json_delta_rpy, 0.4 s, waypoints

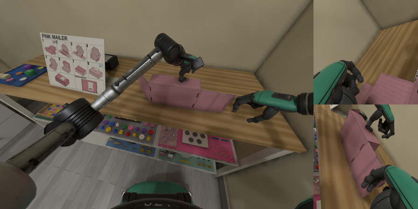R 377 -334 113, 14 10 -98, 79 59 17, 42, tips 15 18 124, 23 75 125, 7 76 125, -9 40 66, -21 39 59. L 560 -149 157, 17 -18 -97, -65 72 -24, 26, tips 14 -19 106, 16 -77 108, 7 -44 74, -10 -41 66, -21 -39 59. Base. Head 0 41. Camera 138 0 440, 66 0 -75, 0 -100 0

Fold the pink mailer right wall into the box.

{"right": {"position": {"x": 3.8, "y": -0.1, "z": -17.7}, "rotation": {"roll": -0.5, "pitch": 0.7, "yaw": 0.0}, "grip": 0.43, "thumb": {"thumb_x": -0.1, "thumb_y": -0.1, "thumb_z": 0.0}, "index": {"index_x": 0.0, "index_y": 0.1, "index_z": 0.0}, "middle": {"middle_x": 0.0, "middle_y": 0.2, "middle_z": 0.0}, "ring": {"ring_x": 0.0, "ring_y": 0.0, "ring_z": 0.1}, "little": {"little_x": 0.3, "little_y": 0.0, "little_z": 0.0}}, "left": {"position": {"x": 6.6, "y": -1.7, "z": -9.3}, "rotation": {"roll": -0.1, "pitch": 0.0, "yaw": -0.1}, "grip": 0.31, "thumb": {"thumb_x": 1.7, "thumb_y": 4.3, "thumb_z": 0.9}, "index": {"index_x": -0.3, "index_y": -0.4, "index_z": -0.4}, "middle": {"middle_x": 0.0, "middle_y": 0.0, "middle_z": 0.1}, "little": {"little_x": 0.2, "little_y": 0.0, "little_z": 0.0}}, "base": {"forward": 0.1, "left": 0.0, "turn_left": 0.0}, "head": {"pan": -0.1, "tilt": 0.0}}
